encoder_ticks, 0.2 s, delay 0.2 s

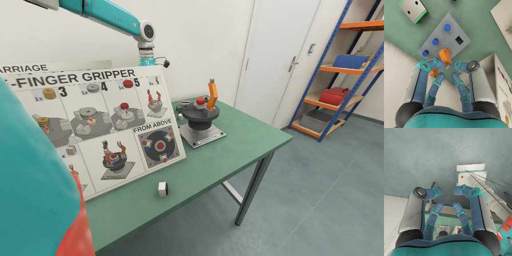R joints 88 82 -72 115 -74 91 101, 398 -325 322, 0 0 -100, -67 75 0, 33, tips 0 -23 123, 23 0 123, 0 23 123, -23 0 123. L joints 59 81 -76 62 -77 73 -115, 451 626 143, -1 0 -100, -28 -96 0, 22, tips 0 18 123, 18 0 123, 0 -18 123, -18 0 123. Torso joints 575. Base. Head 44 33. Camera 140 62 319, 60 58 -55, 70 -72 0
3046,2981,1225,3357,1210,3086,3193,33,0,-23,123,23,0,123,0,23,123,-23,0,123,2723,2969,1178,2753,1168,2880,744,22,0,18,123,18,0,123,0,-18,123,-18,0,123,575,0,0,2048,2549,2424

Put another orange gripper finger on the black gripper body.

3046,2980,1225,3357,1210,3086,3193,33,0,-22,123,23,0,123,0,23,123,-23,0,123,2704,2953,1176,2739,1167,2857,738,23,0,18,123,17,0,123,0,-18,123,-18,0,123,575,0,0,2048,2549,2424
